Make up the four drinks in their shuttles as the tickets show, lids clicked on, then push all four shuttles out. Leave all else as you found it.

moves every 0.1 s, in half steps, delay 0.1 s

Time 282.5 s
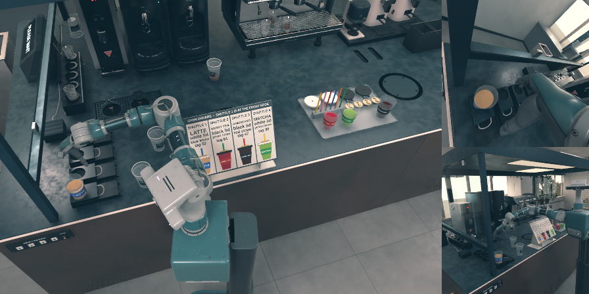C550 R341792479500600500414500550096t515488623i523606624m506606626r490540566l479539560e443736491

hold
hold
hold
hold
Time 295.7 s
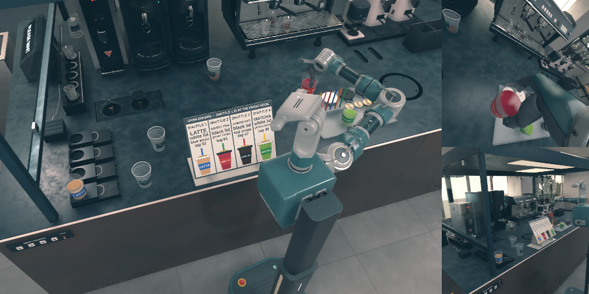C550 R596778591500600500506500600074t515504625i524598627m506589626r490543556l478542550e651735503

B524542567
B526545572
B527547576
B528549580
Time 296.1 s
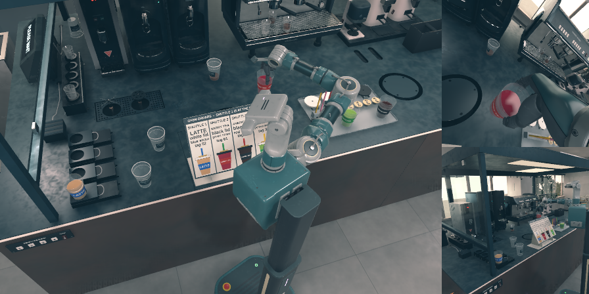C550 R540778595500600500486500599074t515504625i524598627m506589626r490543556l478542550e611735520

B528551581
B529551582
B529551582
B528550581
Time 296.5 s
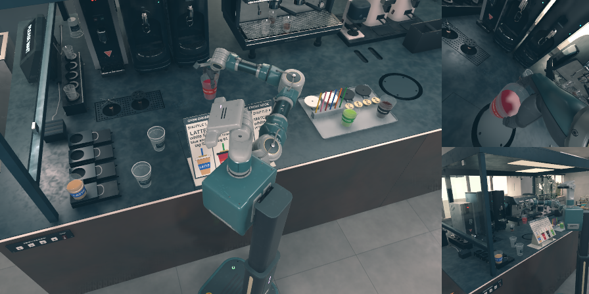C550 R471778586500600500462500593074t515504625i524598627m506589626r490543556l478542550e558736530

Ri500496501 B527550579
B527548577
B526545573
B525542569
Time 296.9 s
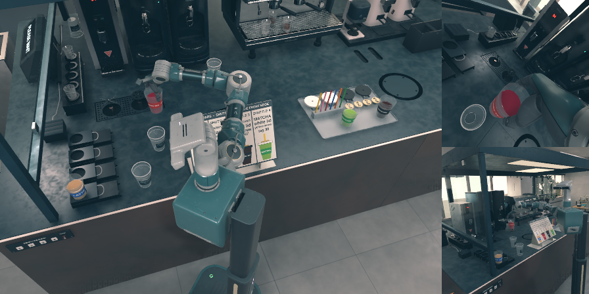C550 R408778559500600500441500581075t515505625i524598627m506589626r490543556l478542550e506736526

B523539563
B521535557
B518530550
B515526543
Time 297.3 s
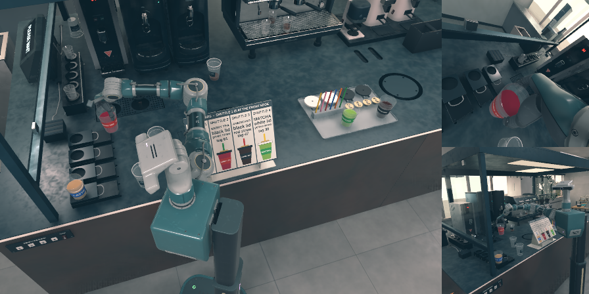C550 R362778528500600500427500568075t515505625i524599626m506589626r490543556l478542550e465736515

B513521535
B511516527
B507511518
B504506510
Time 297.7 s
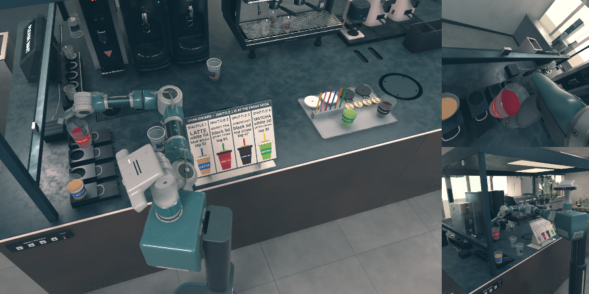C550 R339778506500600500419500559075t515505625i524599626m506589626r490543556l478542550e443736505

hold
hold
hold
hold
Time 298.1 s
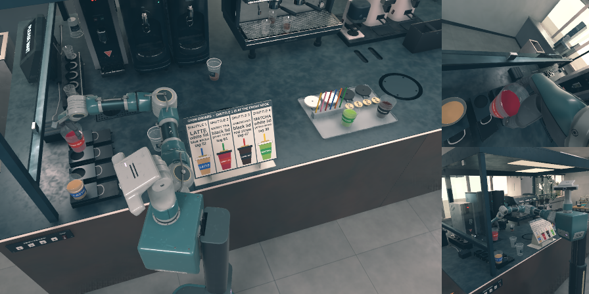C550 R336778503500600500418500558075t515505625i524599626m506589626r490543556l478542550e440736503

hold
hold
hold
hold
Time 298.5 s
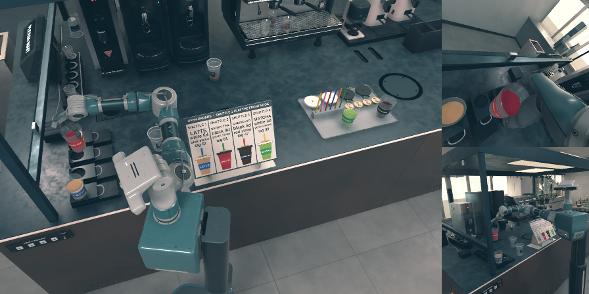C550 R336778503500600500418500558075t515505625i524599626m506589626r490543556l478542550e439736503

R505520498
R506546500
R509572503
R509584503
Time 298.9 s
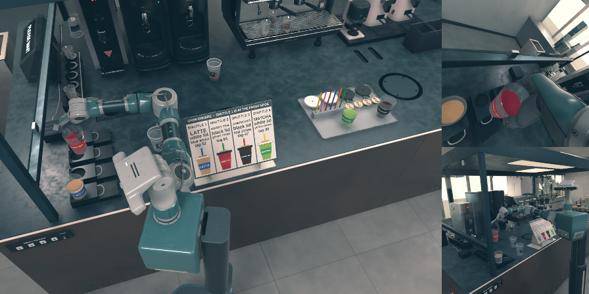C550 R336783503500600500418500558075t515505625i524599626m506589626r490543556l478542550e440737503

R510588501
R510582501
R506564500
R505544498500502500500e490504499
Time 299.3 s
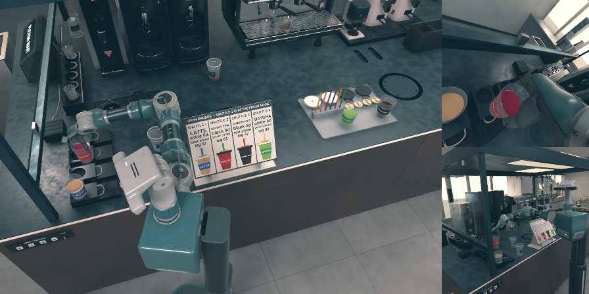C550 R338802504500600500418500558075t515505625i524599626m506589626r490543556l478542550e441742504

R503528497e490500499
R503518497e496498499
Re498500499
hold
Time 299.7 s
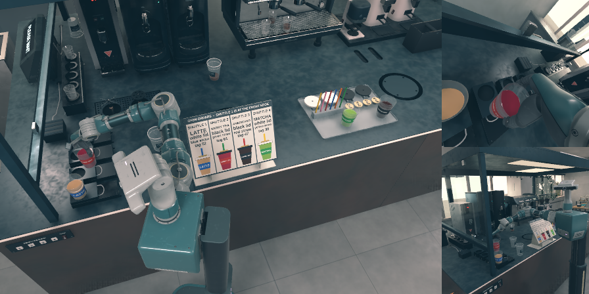C550 R338810504500600500419500558075t515505625i524599626m506589626r490543556l478542550e439742503

hold
hold
hold
hold
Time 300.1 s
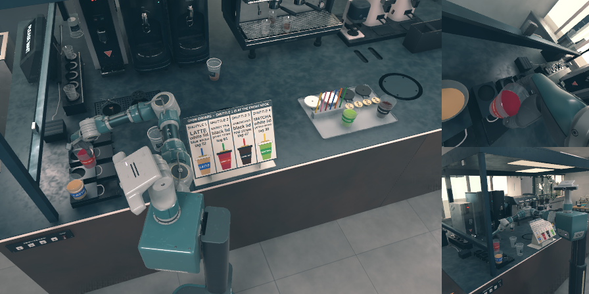C550 R338810504500600500419500558075t515505625i524599626m506589626r490543556l478542550e440742503

R501498498
Ri500496501
R503498499
hold
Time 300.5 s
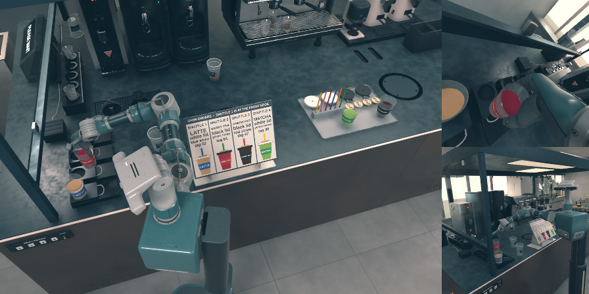C550 R338811504500600500419500558075t515505625i524599626m506589626r490543556l478542550e439742503

hold
hold
R478500490
R453504484
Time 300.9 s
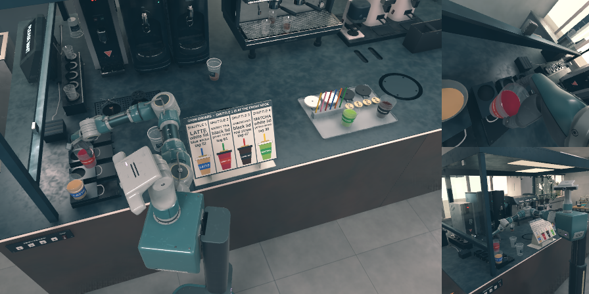C550 R338811504500600500419500558075t515505625i524599626m506589626r490543556l478542550e437742503

R434510477
R432516476
R450530480
R472542488t502515501i499495501
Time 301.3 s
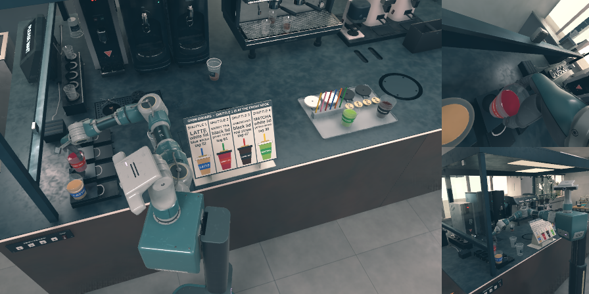C550 R324815500501600500419501558075t515505625i524599626m506590626r490543556l478542550e423742498

R493544495e474510489
R501538498
R503532499t500516500
R501528496
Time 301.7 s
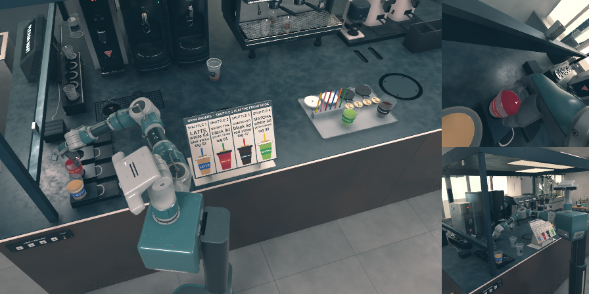C550 R322823500500600500419500558075t517505625i523598626m506590626r490543556l478542550e419744497

R501514496
hold
Rt499515500i500496501
hold
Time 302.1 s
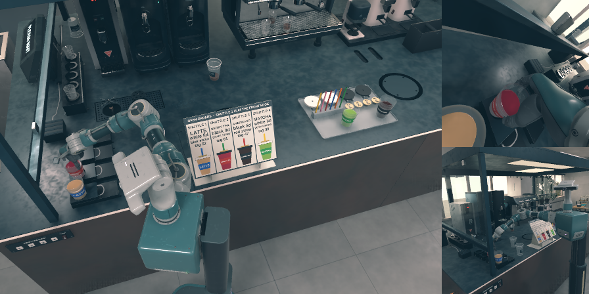C550 R321827500500600500419500558074t516505625i523599626m506590626r490543556l478542550e418745496

hold
Rt499511500i500497501m500491499
R503498497t500504500i500499500m500497500
Rt500499500i500499500m500501500
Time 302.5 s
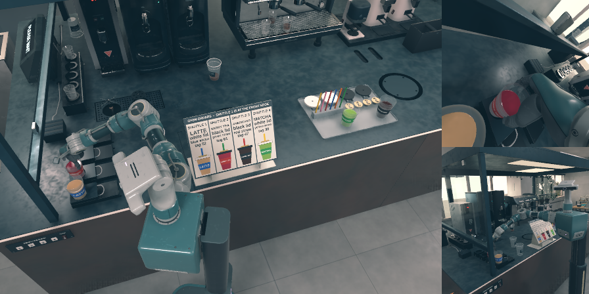C550 R321827500500600500419500558075t516505625i523600626m506590626r490543556l478542550e418745496

Ri500499500m500502500
Rt501500501i500501500m500503500
R503494497t501501501i500502499m500503500
R503476497t500496501i500503499m500507500r500499501l500499501
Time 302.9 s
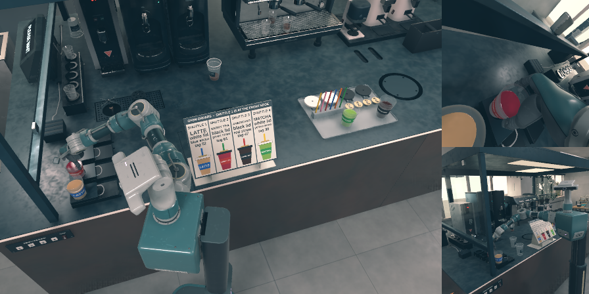C550 R321827500500600500419500558082t516500625i524600626m506592626r490543556l478542550e418745496

R503450497t500489498i500504499m500514500r500499502l501497503
R505424498t499488497i500506498r500498506l500499504
R506408500i500505498r500499504l500499503
R510402508t499497499m500502499r500498506l501500506e523468506
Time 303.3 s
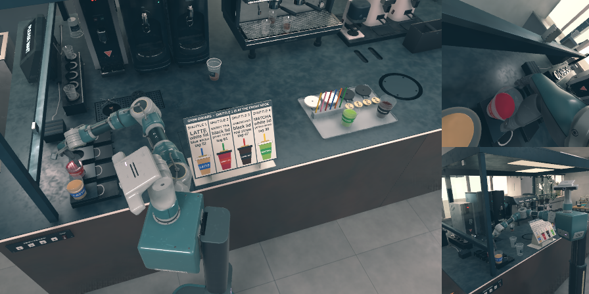C550 R322815500500600500419500558096t515489623i524605624m506606626r490542559l478540554e423741498

R516406514r500499505
R522408522500502500500r500499505
R524410528r500500502
R527412533500502500500r500500501l500500501
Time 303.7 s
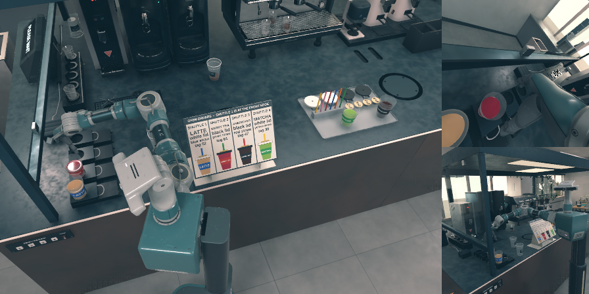C550 R324797503500600500419500559096t515487623i524606624m506606625r490540565l479539559e428737500

R527418531500504500500
R523434525e516486503
R516450516e508484501
R510472508
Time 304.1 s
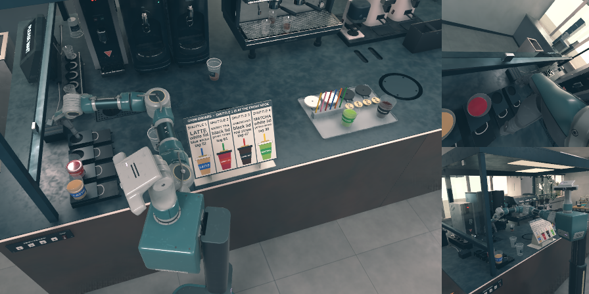C550 R329780510499600500420500560096t515487623i524606624m506606625r490540566l479539560e433735501

hold
hold
hold
hold
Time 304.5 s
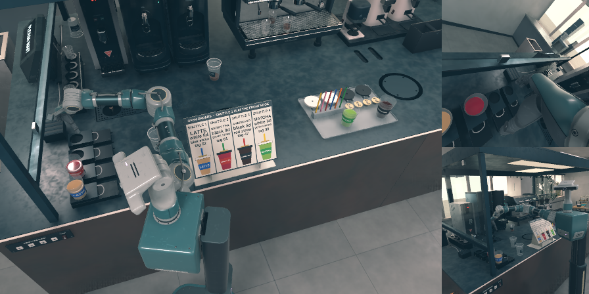C550 R330777512500600500420500561096t515487623i524606624m506606625r490540566l479539560e434733501

R501498496
hold
hold
hold
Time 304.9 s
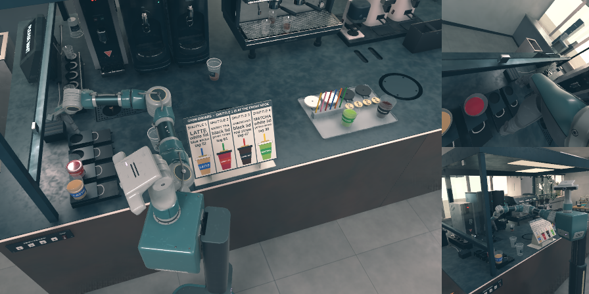C550 R330777512500600500420500561096t515487623i524606624m506606625r490540566l479539560e434733501

hold
hold
hold
hold
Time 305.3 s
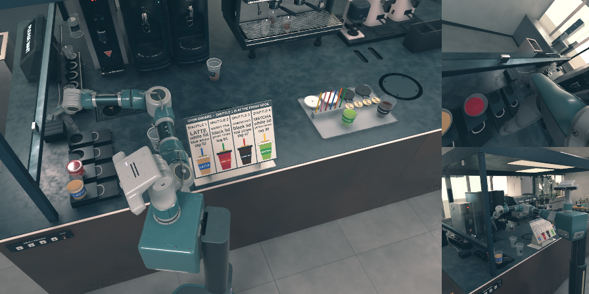C550 R330777512500600500420500561096t515487623i524606624m506606625r490540566l479539560e434733501

hold
B499499499
B495496497
B491493494
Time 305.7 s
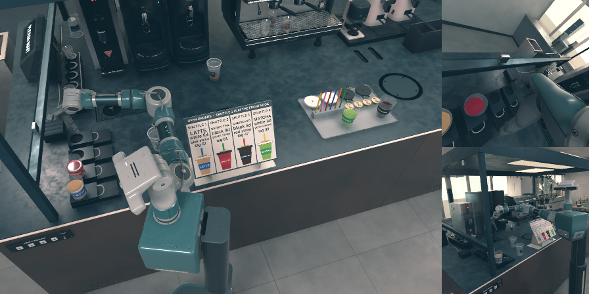C550 R330777512500600500420500561096t515487623i524606624m506606625r490540566l479539560e434733501

B486489490
B482486486
B478483484
B474480482
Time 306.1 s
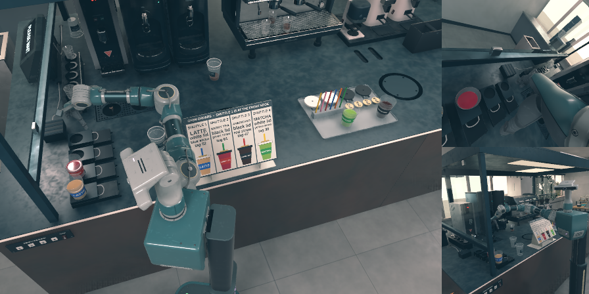C550 R342777521500600500423500563096t515487623i524606624m506606625r490540566l479539560e448733508

B470477479
B467475476
B464473473
B460470471
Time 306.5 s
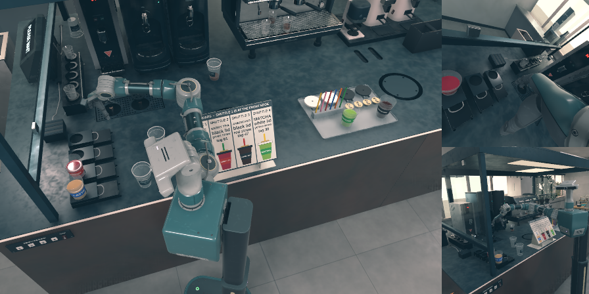C550 R363777535500600500426500568096t515487623i524606624m506606625r490540566l479539560e466733515

B456467469
B453465466
B451464464
B449462463
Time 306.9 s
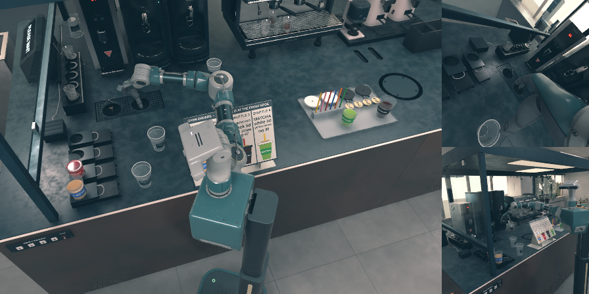C550 R398777556500600500433500574096t515487623i524606624m506606625r490540566l479539560e499733526

B447461462
B444459461
B443458459
B442457458
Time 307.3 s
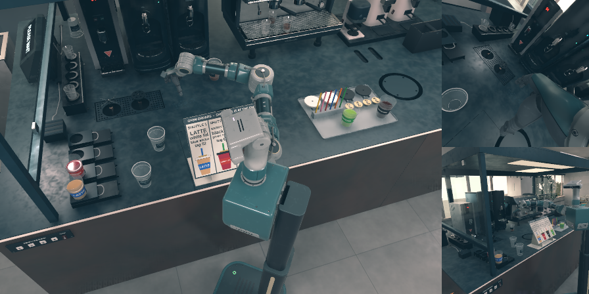C550 R444777577500600500442500581096t515487623i524606624m506606625r490540566l479539560e541733535

B441457457
B440456457
B439456457
B440456457
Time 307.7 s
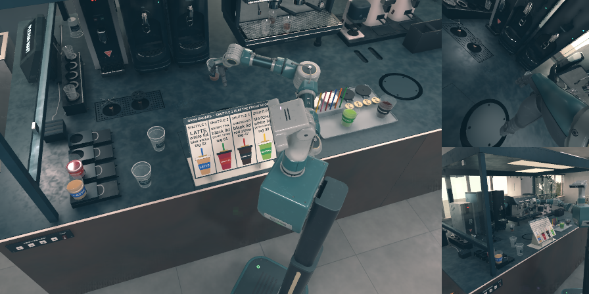C550 R505777595500600500454500589096t515487623i524606624m506606625r490540566l479539560e601733540

B440457458
B441457458
B442457459
B444458459
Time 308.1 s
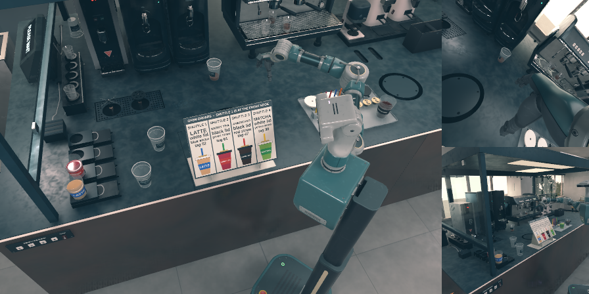C550 R554777603500600500465500594096t515487623i524606624m506606625r490540566l479539560e636733538

B445460461
B447461462
B449463464
R499498496 B452464465
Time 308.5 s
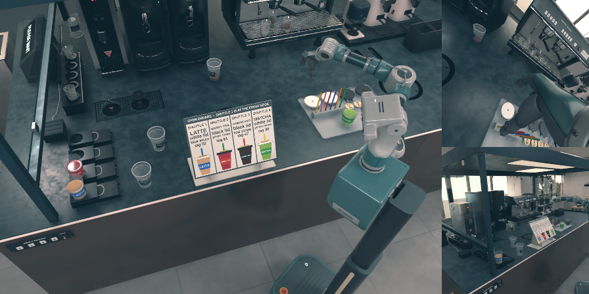C550 R607777605500600500476500597096t515487623i524606624m506606625r490540566l479539560e681733532

B455466467
B458468469
B461471472
B464473475
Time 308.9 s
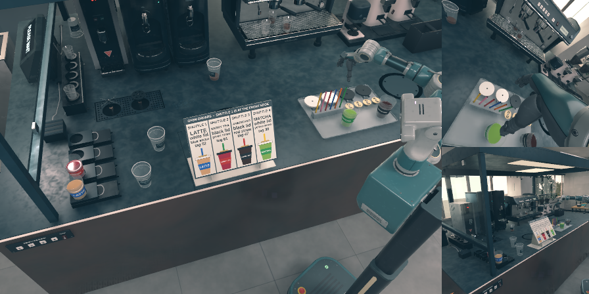C550 R651777602500600500486500599096t515487623i524606624m506606625r490540566l479539560e717733522

B468475477
B472478479
B476482482
B480485486
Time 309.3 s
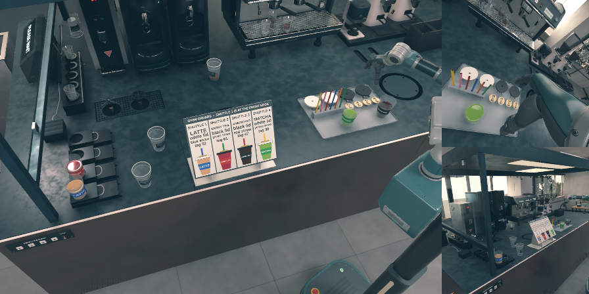C550 R685777597500600500494500600096t515487623i524606624m506606625r490540566l479539560e746733510

B484487489
B488490491
B492494494
hold
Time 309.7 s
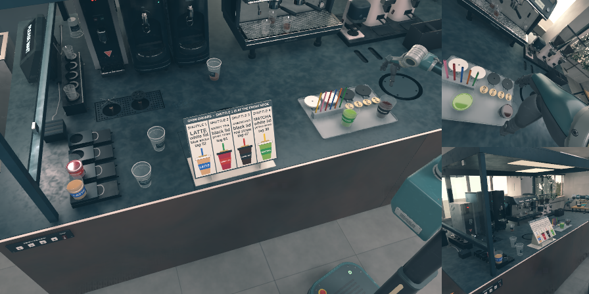C550 R698777594500600500497500600096t515487623i524606624m506606625r490540566l479539560e755733507

hold
hold
hold
hold
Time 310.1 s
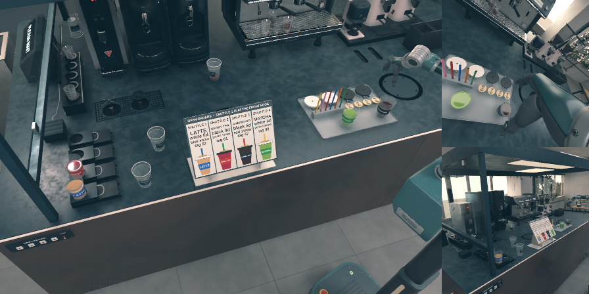C550 R699777594500600500497500600096t515487623i524606624m506606625r490540566l479539560e756733506

hold
hold
hold
hold
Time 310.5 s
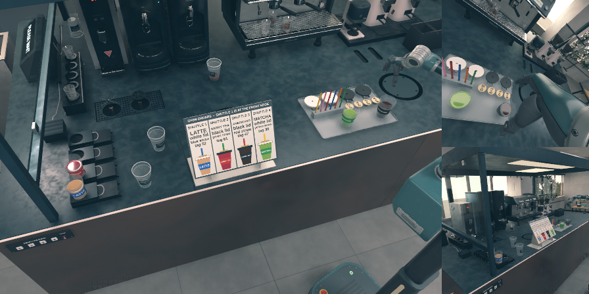C550 R700777594500600500497500600096t515487623i524606624m506606625r490540566l479539560e756733506

R499498496
hold
hold
hold
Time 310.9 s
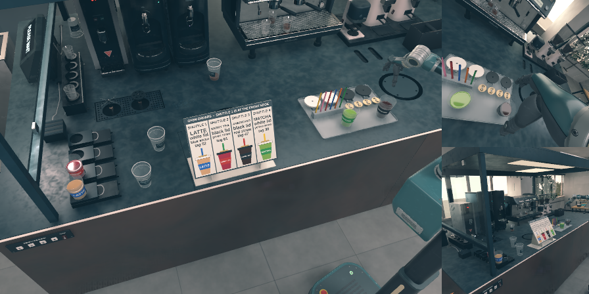C550 R700777594500600500497500600096t515487623i524606624m506606625r490540566l479539560e756733506

hold
hold
hold
hold
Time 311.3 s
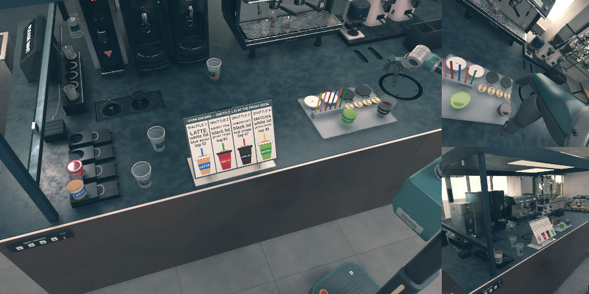C550 R700777594500600500497500600096t515487623i524606624m506606625r490540566l479539560e756733506

hold
hold
hold
hold
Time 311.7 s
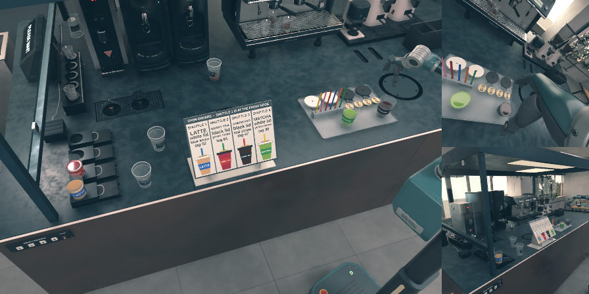C550 R700777594500600500497500600096t515487623i524606624m506606625r490540566l479539560e756733506

hold
R511516506500502500500t500502501i500498501m500499500
R524536515500504500500
R538556524500508500500
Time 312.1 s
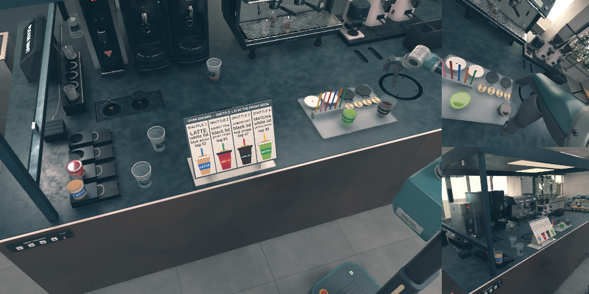C550 R701780595500600500498500600096t515488623i524606624m506606625r490540566l479539560e756735506

R546568531500510500500m500499500
R548572532500510500500
R546572531502508501500
R543574528502508501500e488516511
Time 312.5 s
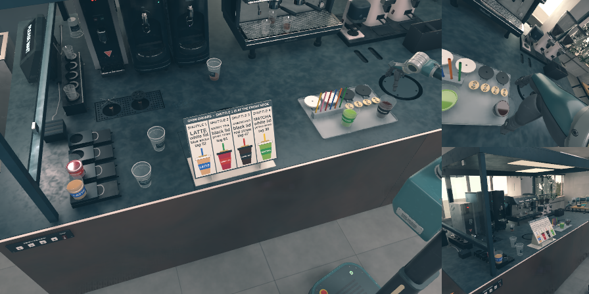C550 R711795602500600500505500600096t515490624i524604625m506605625r490540566l479539560e756739507

R540578525501508498500
R531578521501506498500
R524574515
R516558508
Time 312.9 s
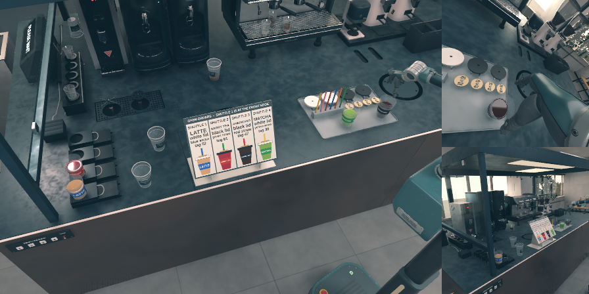C550 R719812608500600499510501600096t515490624i524604625m506605625r490540566l479539560e752743510

R510542501
R504528499
R501518498
R501508498
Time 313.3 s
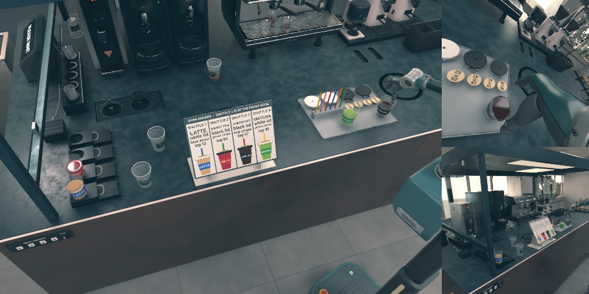C550 R722821610500600500510500600096t515490624i524604625m506605625r490540566l479539560e750746511

hold
hold
hold
hold
